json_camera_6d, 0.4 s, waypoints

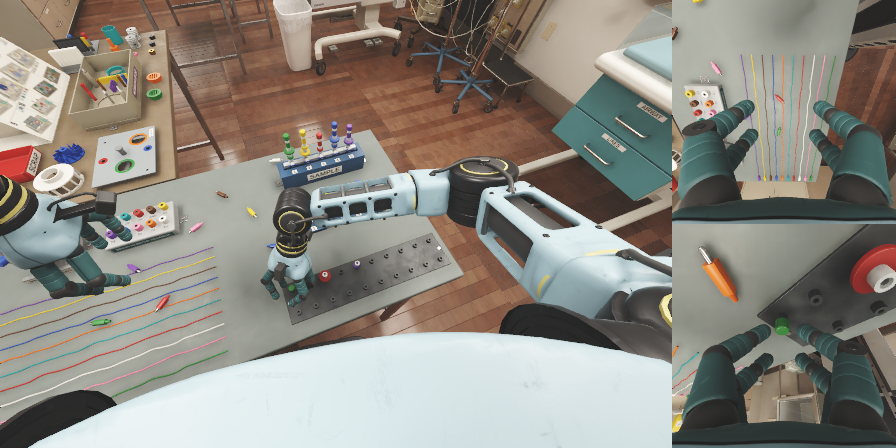R -109 155 565, -16 80 58, 93 32 -18, 26, tips 18 -21 131, 19 21 131, -19 21 131, -19 -20 131. L -343 55 376, 0 49 87, 35 81 -46, 61, tips 18 38 131, 19 -39 131, -19 -38 131, -19 38 131. Base. Head -10 60. Camera 608, 0 -50 -87
{"right": {"position": [-0.109, 0.155, 0.565], "rotation": [0.329, -0.509, 0.795, 0.931, 0.316, -0.183], "gripper": 0.026, "thumb": [0.018, -0.021, 0.131], "index": [0.019, 0.021, 0.131], "middle": [-0.019, 0.021, 0.131], "ring": [-0.019, -0.020, 0.131]}, "left": {"position": [-0.343, 0.055, 0.376], "rotation": [0.936, -0.307, 0.171, 0.352, 0.813, -0.464], "gripper": 0.061, "thumb": [0.018, 0.038, 0.131], "index": [0.019, -0.039, 0.131], "middle": [-0.019, -0.038, 0.131], "ring": [-0.019, 0.038, 0.131]}, "base": [0.000, 0.000, 0.000], "head": [-0.173, 1.050]}

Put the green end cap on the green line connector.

{"right": {"position": [-0.109, 0.156, 0.568], "rotation": [0.331, -0.521, 0.787, 0.931, 0.317, -0.182], "gripper": 0.019, "thumb": [0.019, -0.016, 0.131], "index": [0.019, 0.016, 0.131], "middle": [-0.019, 0.017, 0.131], "ring": [-0.019, -0.016, 0.131]}, "left": {"position": [-0.344, 0.055, 0.376], "rotation": [0.939, -0.296, 0.175, 0.344, 0.817, -0.462], "gripper": 0.061, "thumb": [0.018, 0.038, 0.131], "index": [0.019, -0.038, 0.131], "middle": [-0.019, -0.039, 0.131], "ring": [-0.019, 0.039, 0.131]}, "base": [0.000, 0.000, 0.000], "head": [-0.173, 1.050]}
